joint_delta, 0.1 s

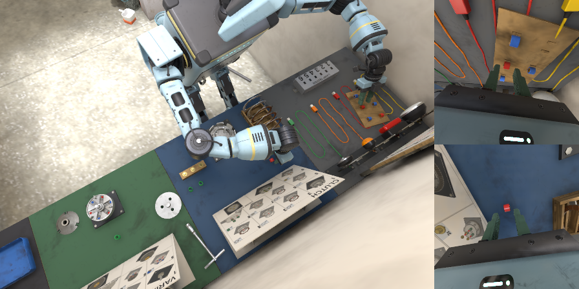R joints 107 16 -87 82 -100 89 -15, 544 -50 50, 0 -1 -100, -99 17 0, 31. L joints 105 72 -89 88 -93 54 -3, 575 475 50, 40 -13 -91, 32 95 1, 30. Torso joints 395. Base. Camera 686 -441 1053, -31 21 -93, 58 82 -1

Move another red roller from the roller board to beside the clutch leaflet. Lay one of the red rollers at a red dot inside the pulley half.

R484502491501487485504500 L486484498480498484497500 B500500500
